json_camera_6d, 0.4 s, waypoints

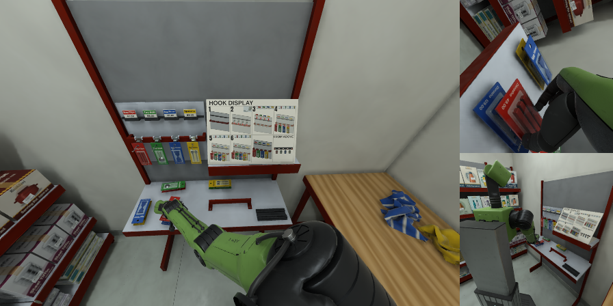R -339 311 847, 5 32 95, -99 -8 8, 25, tips 15 19 124, 15 73 125, 7 44 64, -10 41 57. Base. Head -44 38. Camera 832, 0 -79 -62
{"arm": {"position": [-0.339, 0.311, 0.847], "rotation": [-0.099, 0.946, -0.310, -0.994, -0.077, 0.080], "gripper": 0.025, "thumb": [0.015, 0.019, 0.124], "index": [0.015, 0.073, 0.125], "middle": [0.007, 0.044, 0.064], "ring": [-0.010, 0.041, 0.057]}, "base": [0.000, 0.000, 0.000], "head": [-0.775, 0.664]}

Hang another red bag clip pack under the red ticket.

{"arm": {"position": [-0.342, 0.248, 0.816], "rotation": [-0.116, 0.979, -0.170, -0.993, -0.119, -0.008], "gripper": 0.010, "thumb": [0.016, 0.028, 0.123], "index": [0.016, 0.062, 0.123], "middle": [0.007, 0.045, 0.062], "ring": [-0.010, 0.043, 0.056]}, "base": [0.000, 0.000, 0.000], "head": [-0.774, 0.665]}
